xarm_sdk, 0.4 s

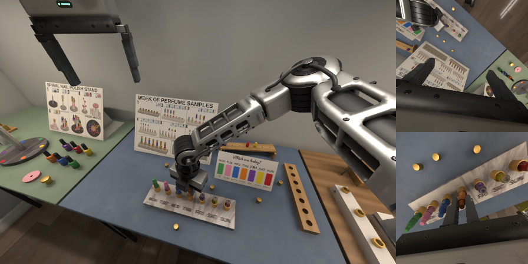R 351 -20 92, 0 0 -100, -61 -79 0, 15. L 431 130 461, 0 0 -100, 0 100 0, 110. Base. Camera 124 -13 550, 76 -12 -64, -16 -99 0
right.set_servo_cartesian([351.2, -20.4, 92.0, -179.9, 0.0, -37.5])
right.set_gripper_position(114)
left.set_servo_cartesian([431.1, 130.4, 461.3, 180.0, 0.0, -180.0])
left.set_gripper_position(850)
base.move(0.0, 0.0, 0.0)

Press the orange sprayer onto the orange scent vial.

right.set_servo_cartesian([351.2, -20.2, 98.1, -179.9, -0.1, -37.5])
right.set_gripper_position(0)
left.set_servo_cartesian([430.8, 130.3, 462.1, 180.0, 0.0, -180.0])
base.move(-0.1, 0.0, 0.0)
